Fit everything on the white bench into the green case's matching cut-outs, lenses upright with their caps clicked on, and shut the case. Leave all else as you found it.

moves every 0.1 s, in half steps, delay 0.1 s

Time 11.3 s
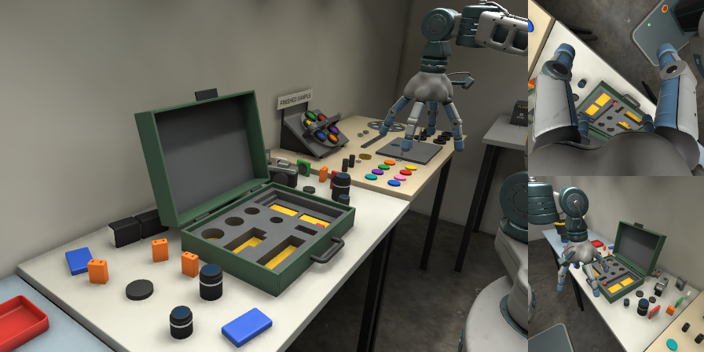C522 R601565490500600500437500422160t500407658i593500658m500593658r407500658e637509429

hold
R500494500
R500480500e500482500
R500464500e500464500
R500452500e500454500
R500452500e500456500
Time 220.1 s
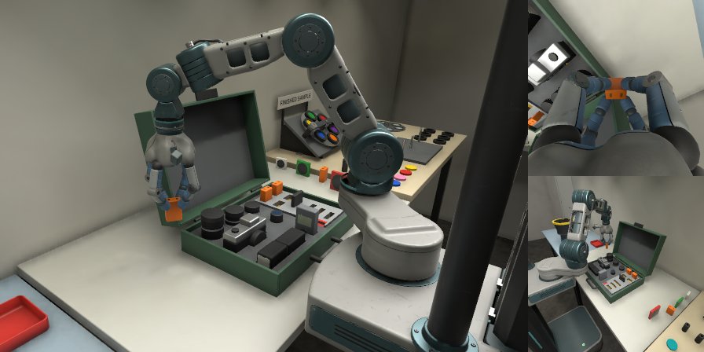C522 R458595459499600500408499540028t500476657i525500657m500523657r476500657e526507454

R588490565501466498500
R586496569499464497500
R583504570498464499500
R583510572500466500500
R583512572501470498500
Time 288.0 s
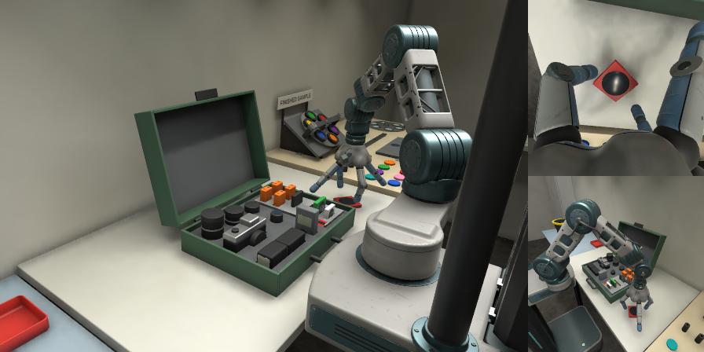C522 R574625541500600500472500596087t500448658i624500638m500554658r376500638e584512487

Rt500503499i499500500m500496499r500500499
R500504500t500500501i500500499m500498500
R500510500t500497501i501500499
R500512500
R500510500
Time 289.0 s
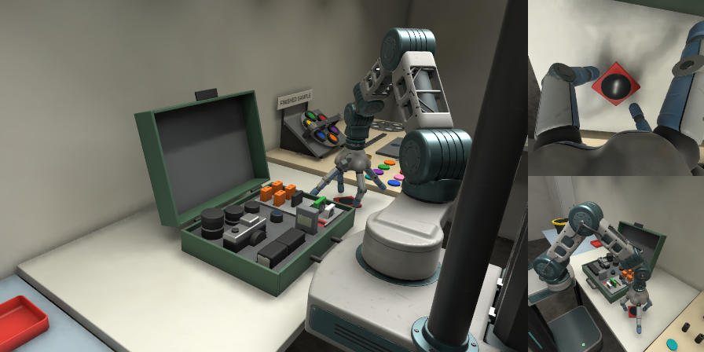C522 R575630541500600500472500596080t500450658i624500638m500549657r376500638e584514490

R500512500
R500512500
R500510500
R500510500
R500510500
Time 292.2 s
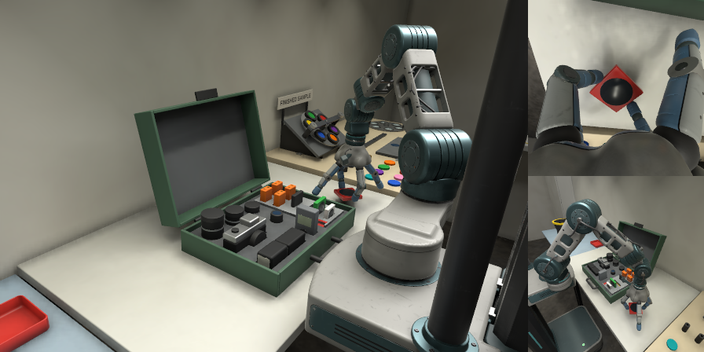C522 R574626541500600500472500596065t500458657i614500646m500542657r386500646e584512488

hold
R500492500
R498482499500498500500
R490476493499492502500
R480476485497484501500
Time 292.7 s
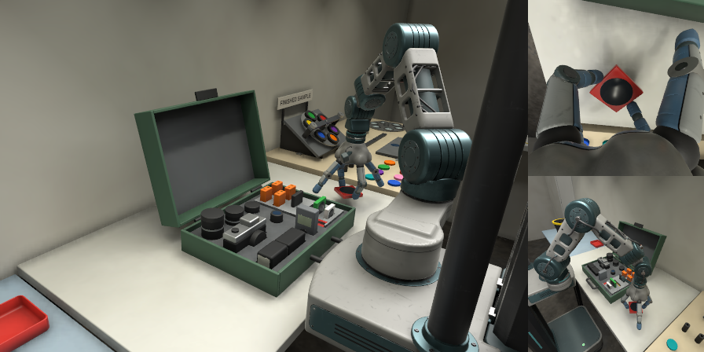C522 R574623540500600500471500596065t500458657i614500646m500542657r386500646e584511487

R471478477497474503500
R463480474496468505500
R462480471496466505500
R463480469496464505500
R460480470495464507500
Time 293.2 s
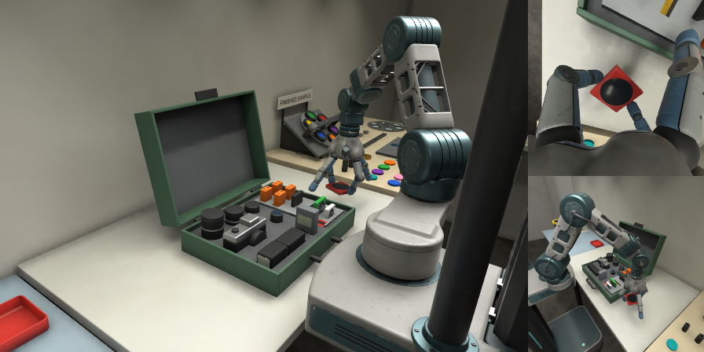C522 R566618534497600497447501585065t500458657i614500646m500542657r386500646e582508482

R460482470495466507500
R462482471495466507500
R464482472495466507500
R471494477496474505500
R480510485498482504500
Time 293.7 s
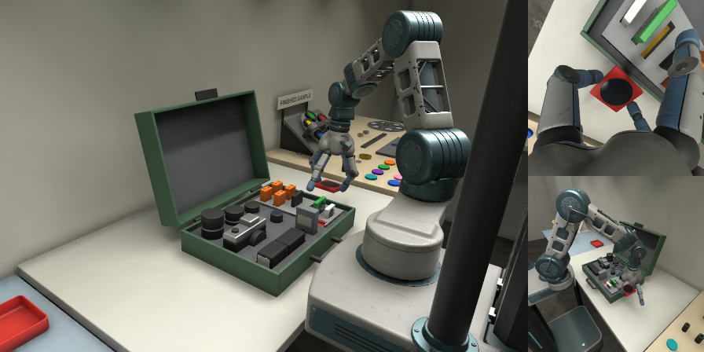C522 R555613525493599491422500562065t500458657i614500646m500542657r386500646e580505477

R488522493
R496526498499498502500
R502524501
R503522503
R501520503
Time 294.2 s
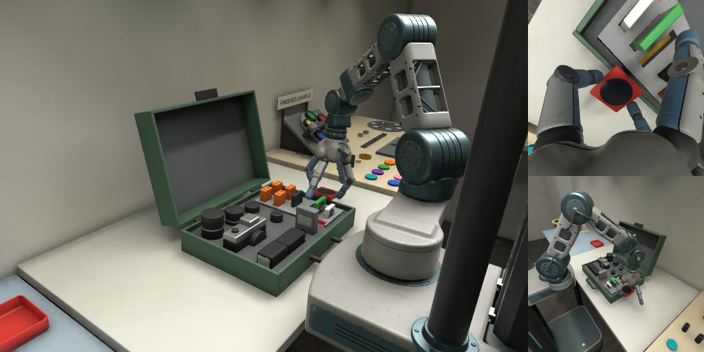C522 R554619524492599490419500559065t500458657i614500646m500542657r386500646e579507480

R500520500
R498518495
R494516493
R493514491
R493510491
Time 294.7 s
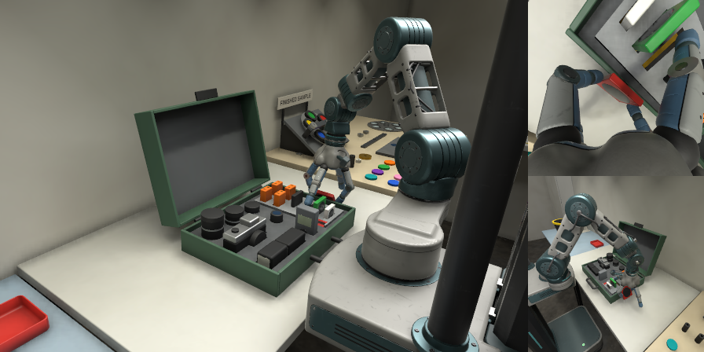C522 R553624524492599490419500559065t500458657i614500646m500542657r386500646e578509482

R493506491
R493504491
R496502494
R500500500
R507492509
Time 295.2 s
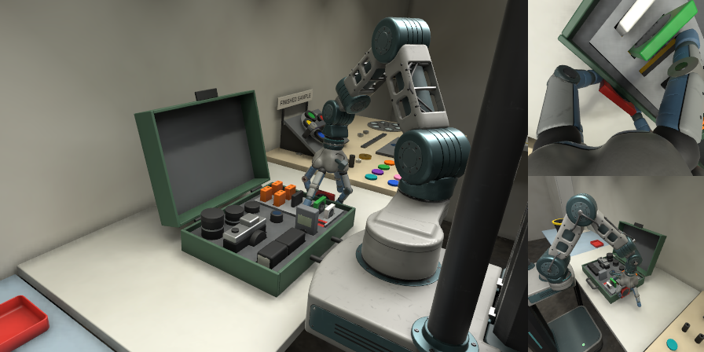C522 R552625522492599490419500559065t500458657i614500646m500542657r386500646e577509482

R515482517
R512486514e514504497
R504494506
hold
hold
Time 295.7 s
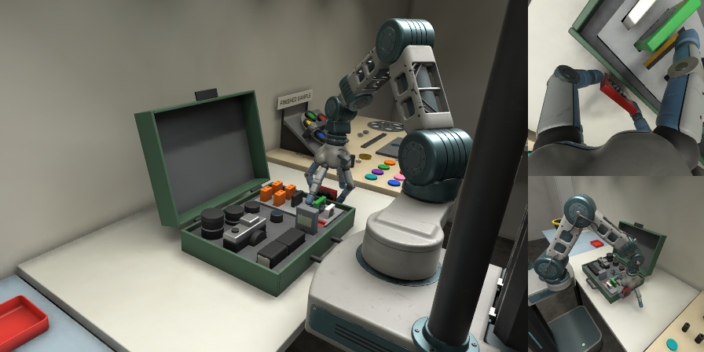C522 R554623525492599490419500559065t500458657i614500646m500542657r386500646e579509482

R506496507t500504499i499500501m500495499r501500501
R513492514t500505499i496500503m500494499r504500503
R523494527497500501500i495500503m500493499r505500504
R532500537i496500503r506500504
R539504547497500503500i496500502r506500503
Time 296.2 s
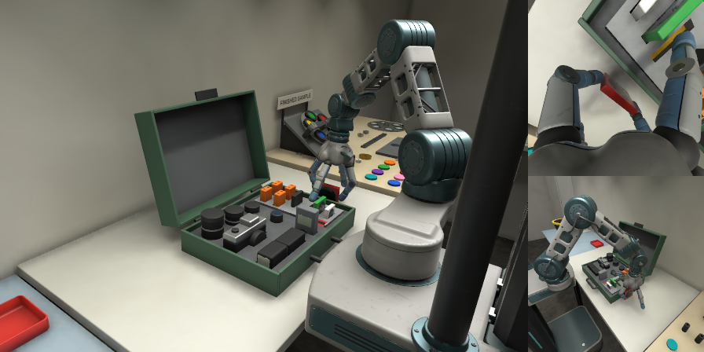C522 R557622529492599489419500559064t500459657i611500649m500542657r389500649e580510484

R542504550i495500503r504500502
R543502553499500502500i497500502r503500502
R543502553497500501500i497500502
R539504547497500503500
R532506537
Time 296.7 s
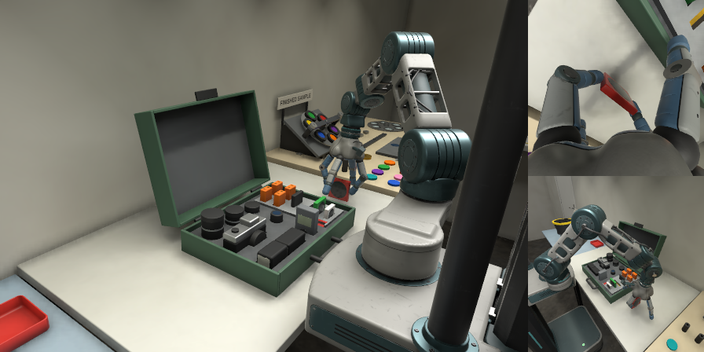C522 R568623542490599486419500559064t500459657i606500652m500542658r395500652e585516493

R520512524
R510516513
R504512506
hold
hold
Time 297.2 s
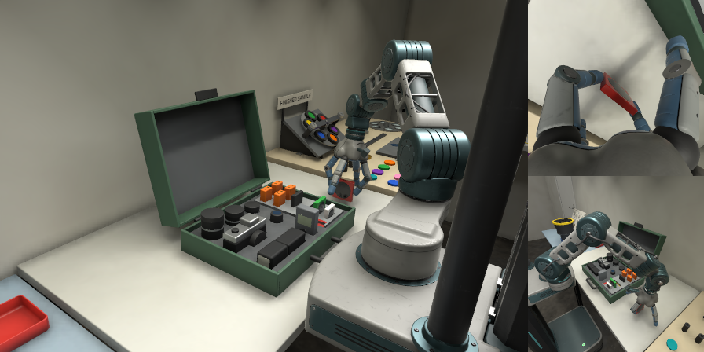C522 R572626547489598486419499559064t500459657i605500652m500542658r395500652e587521497

hold
R498500499
R498504499
R500506500
R500508500
R500508500
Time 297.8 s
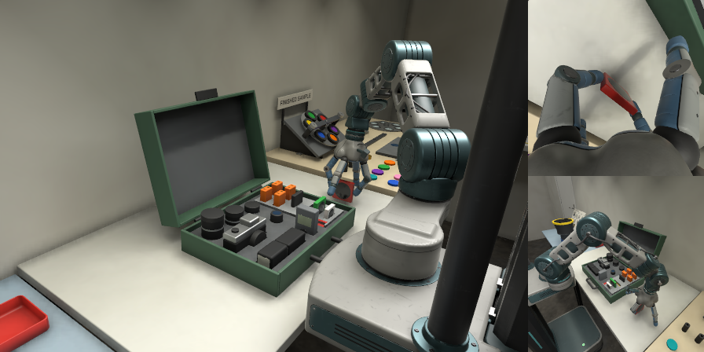C522 R572626547489598486419499559064t500459657i605500652m500542658r395500652e587521498

R500508500
R500506500
R500500500
hold
hold
hold
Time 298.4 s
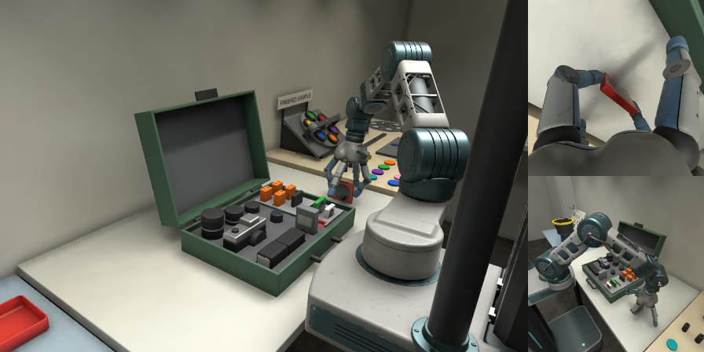C522 R572627547489598486419499559064t500459657i605500652m500542658r395500652e587522498

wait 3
Rt500501500m500497500
Rt500499500m500501500
Rt500497500m500503500
Rt500495500m500505500
Rt500490500i508500495m500509500r492500495
Rt500492500i513500491m500507500r487500491
Rt500495500i513500490r486500490
Ri511500491m500501500r488500491
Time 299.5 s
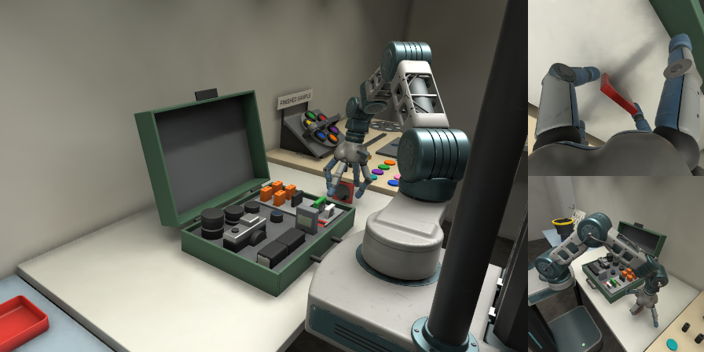C522 R572628547489598486419499559081t500450657i611500649m500550658r389500649e587522498

Ri508500493r492500493
hold
hold
R502474501i502500499
R501452503r499500499
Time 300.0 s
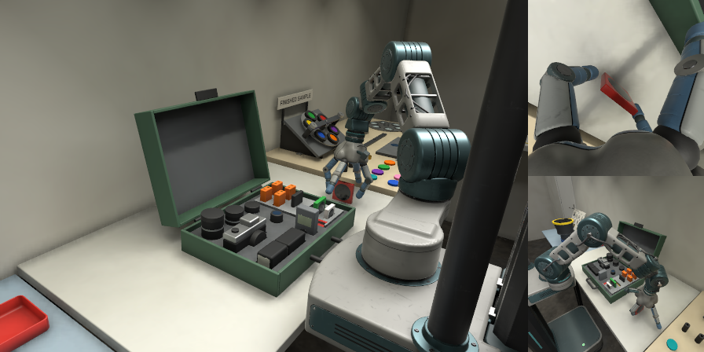C522 R572628547489598486419499559083t500449657i623500639m500551658r377500639e587522498

R501446503
R501456503
R501474503
R502490501
hold
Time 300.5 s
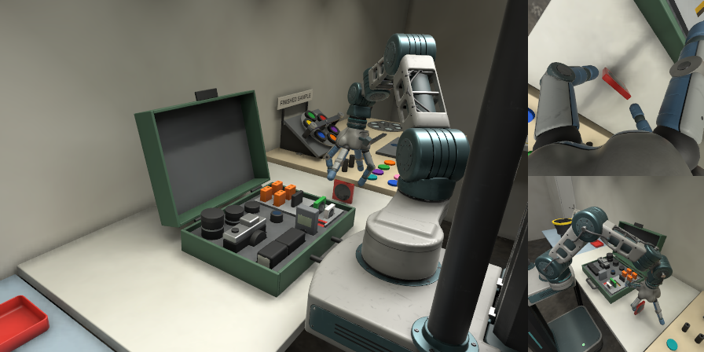C522 R573616548489598486419499559083t500449657i624500638m500551658r376500638e587517495

hold
hold
Rt500494501i496500503m500506501r504500503
Rt500480503i487500510m500520503r513500510
Rt500467502i477500516m500534502r523500516
Rt500467499i474500515m500534499r526500515
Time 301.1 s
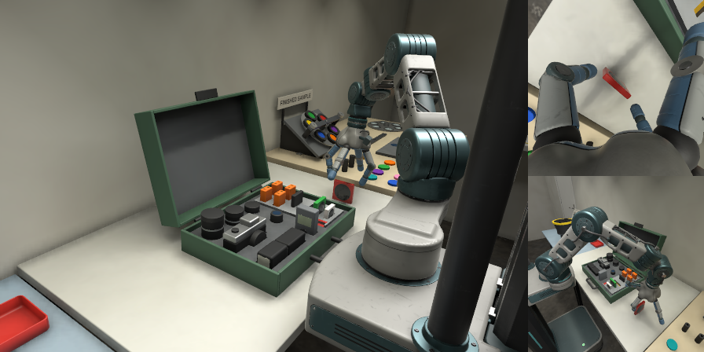C522 R573616548489598486419499559096t500442659i620500642m500557659r380500642e587517495

Ri480500511m500526497r520500511
Rt500489497
hold
hold
R501484503t500505500i494500500m500494500r506500500
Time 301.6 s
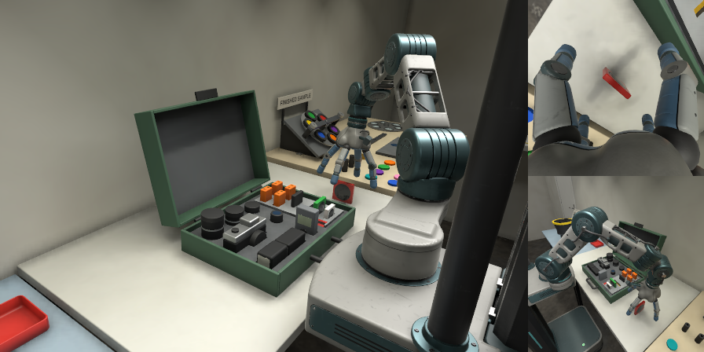C522 R573616548489598486419499559160t500408658i594500657m500593658r406500657e587517495

R503470503500496500500t500512500i488500500m500488500r512500500
R502472501502486501500t500512500i488500500
R498484499504478500500t500511500i489500500m500490500r511500500
R496492498509474499500t500512500i489500500m500490500r511500500
R497496497509470499500t500512500i489500500m500490500r511500500
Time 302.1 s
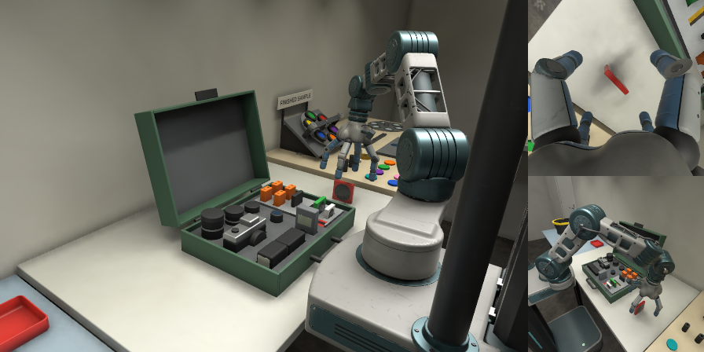C522 R573611548490599487414498551142t500420658i581500658m500582658r419500658e587515493

R498496495507470499500t500511500i489500500m500490500r510500500
R496496498507470499500t500511500i489500500m500490500r510500500
R497498497508470497500t500512500i489500500m500490500r511500500
R497498497508470497500t500512500i489500500m500490500r511500500
R495496496508470497500t500512500i489500500m500490500r511500500
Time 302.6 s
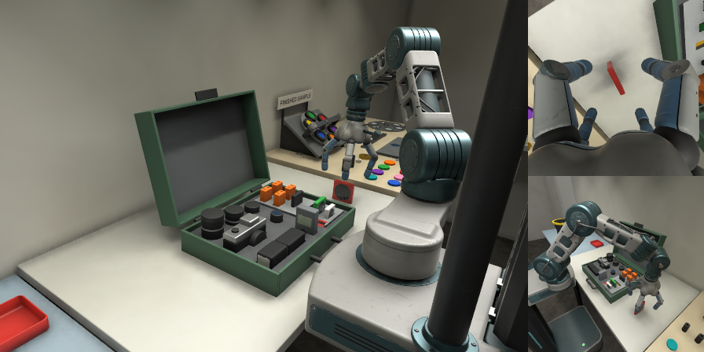C522 R573610548494600492403496525110t500439658i565500658m500567658r434500658e586513489

R497496497506470496500t500512500i489500500m500490500r511500500
R497496497506470496500t500512500i488500500m500489500r511500500
R495498496506470496500t500512500i488500500m500488500r512500500
R497502497505472498500t500513499i488500499m500488499r513500499
R497508497503476497500t500513499i487500499m500487499r513500499
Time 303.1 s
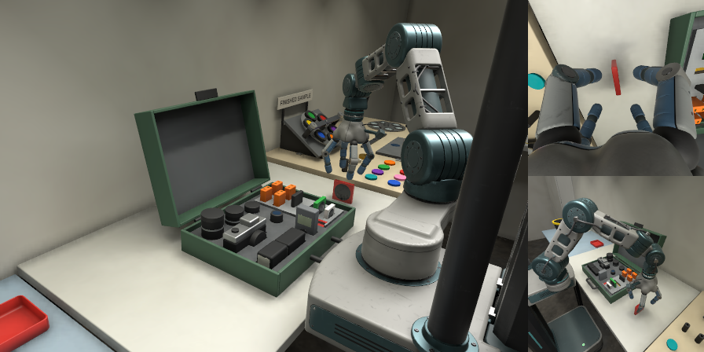C522 R572610547499600497400499497076t500457658i549500658m500552658r450500658e585511486

R498520499503486497500t500512500i487500500m500487500r513500500
R498526499t500510500i488500500m500488500r512500500
R500518500500500500500t500504500i488500500m500488500r512500500
Rt500503500i495500500m500487500r507500500
R500500500i495500500m500494500r505500500
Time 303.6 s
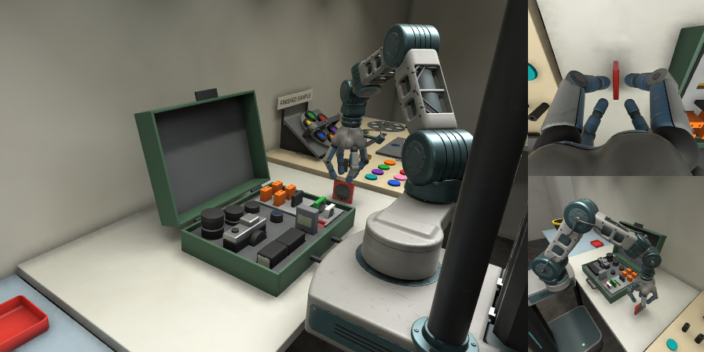C522 R571614546500600499401500485041t500474657i531500658m500534658r468500658e584512486

Ri496500500m500494500r504500500
R500502500t500503499i494500498m500496498r505500498
R502514501t500502500i497500499m500496499r503500499e506510502
R503528499502500501500t500499500i499500500m500499500r501500500
R501532498t500498501
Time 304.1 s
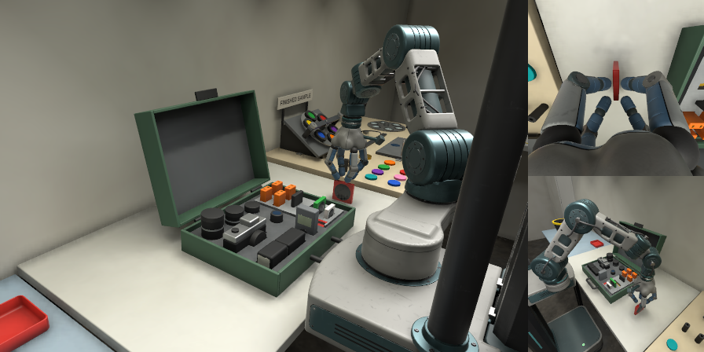C522 R572615547500600499401500485029t500477657i524500656m500525657r475500657e585513486

R498526499
R498514499
hold
hold
hold
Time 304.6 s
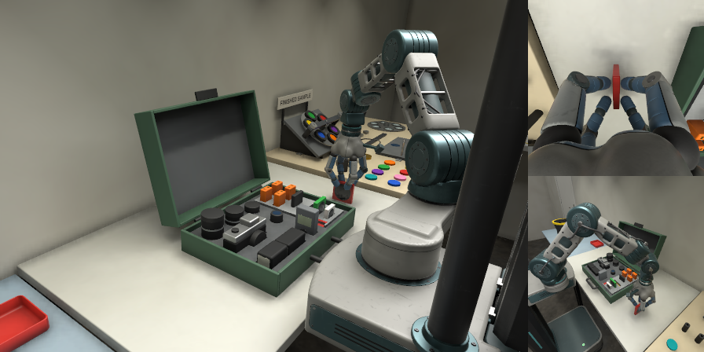C522 R572621546500600500401500485031t500475658i525500657m500525657r475500657e585515488

Rt500506500i496500500m500495500r505500500
hold
Rt500506500i496500500m500495500
Rt500506499i495500500m500495500r505500500
Rt500501499i495500500m500499500r505500500
Rt500502499i499500499m500498499r501500499
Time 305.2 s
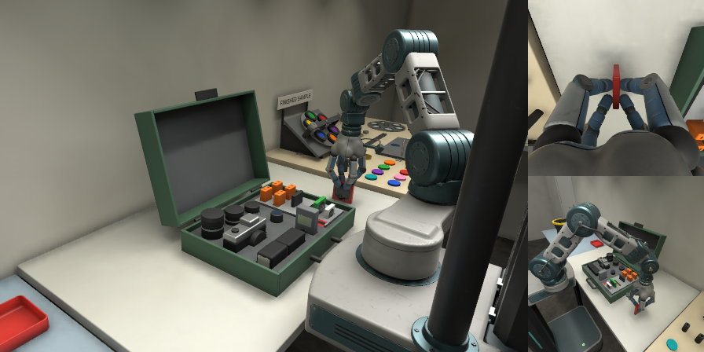C522 R572621546500600500401500485020t500481658i521500658m500520658r480500658e585515488

Rt500506497i493500496m500492496r506500496
Rt500510495i488500493m500486493r512500493
R500498500t500511495i485500493m500484492r515500493
R500486500i486500493
R498472499r513500494
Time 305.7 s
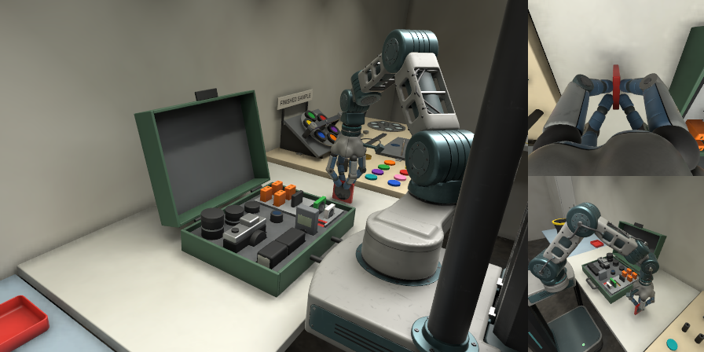C522 R572620546500600500401500485017t500482657i519500657m500519657r482500656e585515488

R494464493500508500500
R488464486500516500500
R481472479500524500500
R478480471498530499500
R475482468498534499500
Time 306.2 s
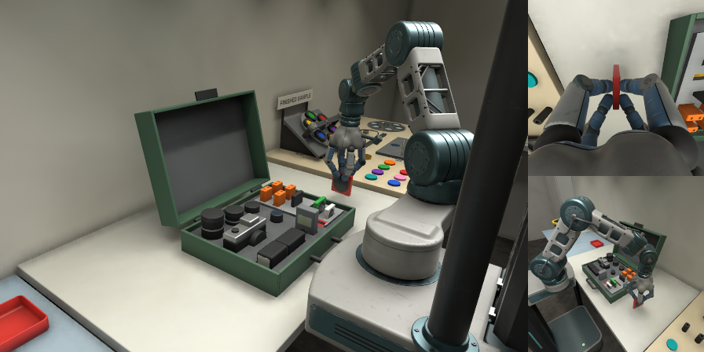C522 R568612542500600500400500502017t500483657i519500657m500519657r482500657e584509482

R473480467500536500500
R473478467500536500500
R473474467498536499500
R473472467498536499500
R474470465499536502500
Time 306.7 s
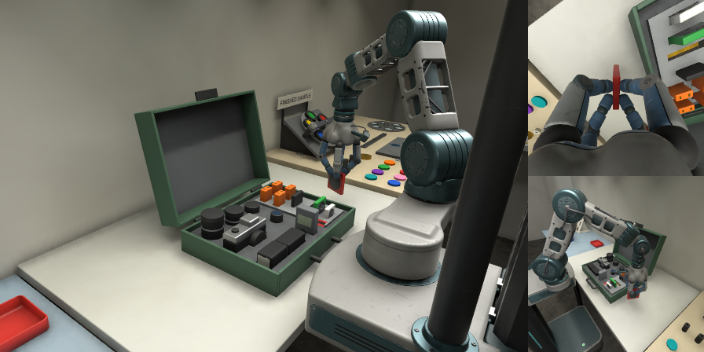C522 R562606534501600500405501532017t500483657i519500657m500519657r482500657e582505476

R474470465499536502500
R475470468500536500500
R472468469498536499500
R471468466498536499500
R474470465498536499500
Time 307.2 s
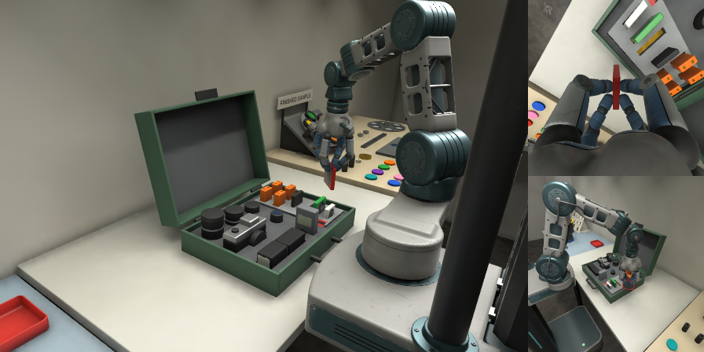C522 R554597524500600500424500564017t500483657i519500657m500519657r482500657e581500465

R473474467500536500500
R473478467499536502500
R473482467499536502500e507496479
R475486468498536499500
R475494466498536499500
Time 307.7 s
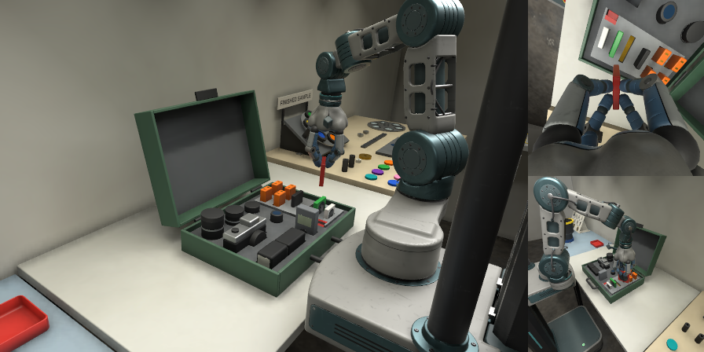C522 R547592516500600500447500585017t500483657i519500657m500519657r482500657e582498460

R471508466500536500500
R473520467500536500500
R476530468500534500500
R479540474499530502500
R484544480499522502500
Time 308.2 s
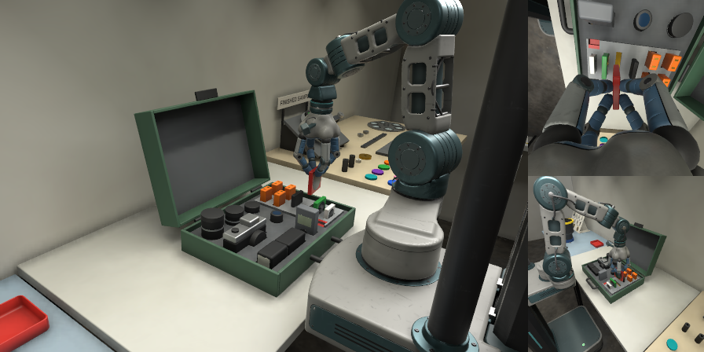C522 R540598506500600500479500598017t500483657i519500657m500519657r482500657e579497457

R490546487500514500500
R494538493500506500500
R497528497
R500514500
hold
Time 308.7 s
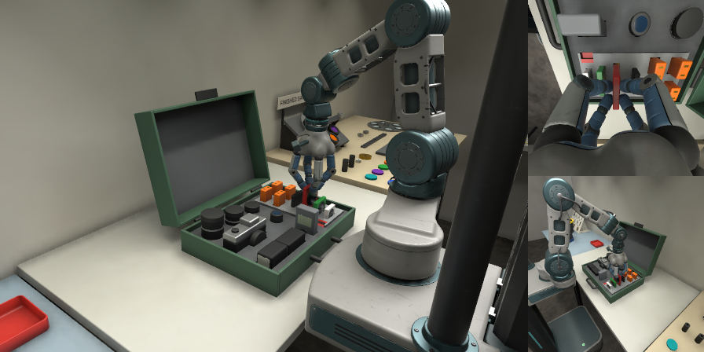C522 R538606504500600500486500599017t500483657i519500657m500519657r482500657e576498460

hold
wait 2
R500504500500498500500
R500506500
R500508500
R500510500
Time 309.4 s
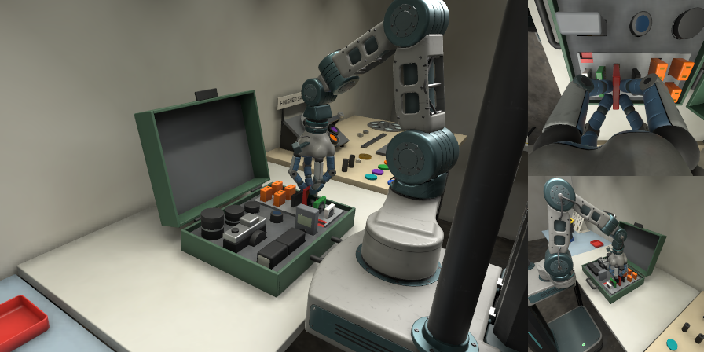C522 R538607504500600500485500599017t500483657i519500657m500519657r482500657e576498461

R500510500
R500510500
R501510498t500508496i486500493m501485492
R500510500m501485493
R500510500m501485493
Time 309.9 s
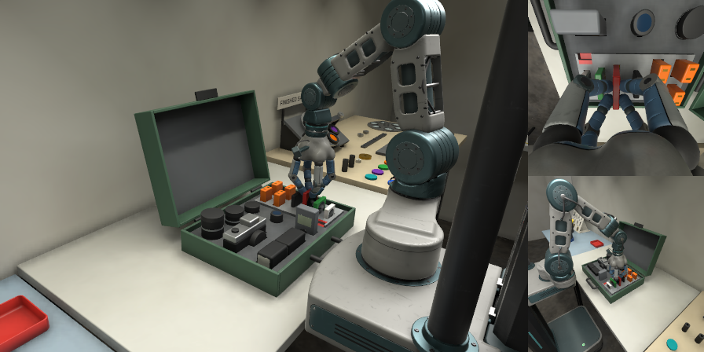C522 R538610504500600500485500599017t500483657i519500657m500519657r482500657e574499462

R500510500m501485493
R500510500m501485492
R500508500m501485492
R500500500m501486492
Rm501486493
